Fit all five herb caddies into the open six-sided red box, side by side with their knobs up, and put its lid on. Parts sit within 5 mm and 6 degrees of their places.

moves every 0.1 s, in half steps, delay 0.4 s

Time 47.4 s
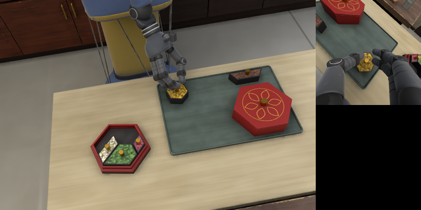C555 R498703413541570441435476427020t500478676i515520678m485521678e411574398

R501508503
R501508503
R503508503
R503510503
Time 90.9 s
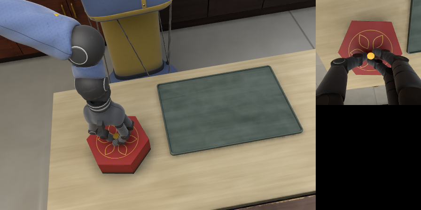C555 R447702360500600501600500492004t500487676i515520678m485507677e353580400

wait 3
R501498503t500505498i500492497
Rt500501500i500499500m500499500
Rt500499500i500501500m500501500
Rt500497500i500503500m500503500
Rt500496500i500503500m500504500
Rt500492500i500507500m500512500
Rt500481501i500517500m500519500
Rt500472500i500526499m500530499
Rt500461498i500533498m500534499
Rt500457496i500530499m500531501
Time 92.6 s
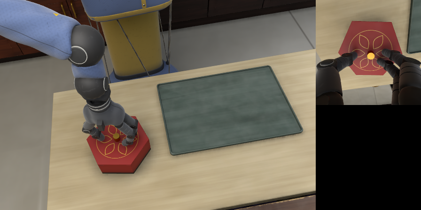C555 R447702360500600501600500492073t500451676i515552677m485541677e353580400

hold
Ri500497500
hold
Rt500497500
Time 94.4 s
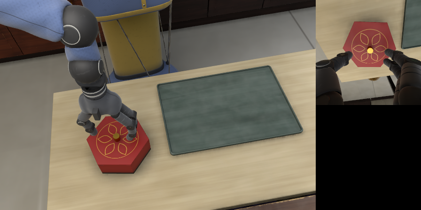C555 R447691360503600491600496492090t500443677i515555678m485556678e348576403

R498440521453500483500e445494534
R494450530459500485500
R490468535463500489500
R491484533469500492500
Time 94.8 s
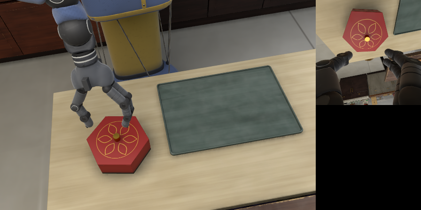C555 R447677361514589457598483496089t500443677i515555678m485556678e335569412

R493498527479500493500
R496502520486500497500
R498500514493500497500
R501498509496500498500
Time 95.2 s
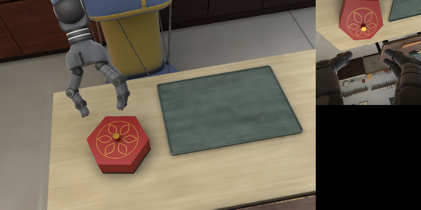C555 R445667366522572434596473502089t500443677i515555678m485556678e327567418

hold
hold
hold
hold
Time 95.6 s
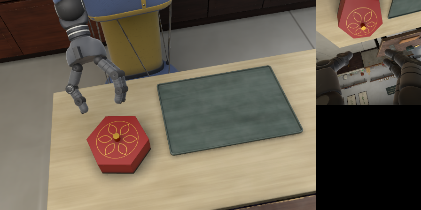C555 R444667370524565428595470505089t500443677i515555678m485556678e326568418

hold
hold
hold
hold
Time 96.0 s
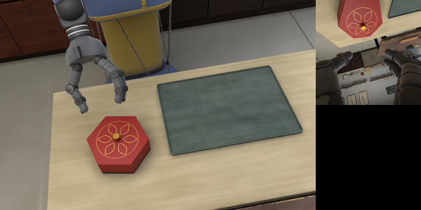C555 R444667370524565428595470505089t500443677i515555678m485556678e326568418

hold
hold
hold
hold
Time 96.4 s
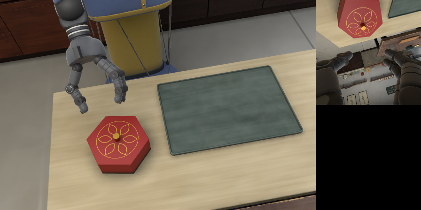C555 R444667370524565428595470505089t500443677i515555678m485556678e326568418

done
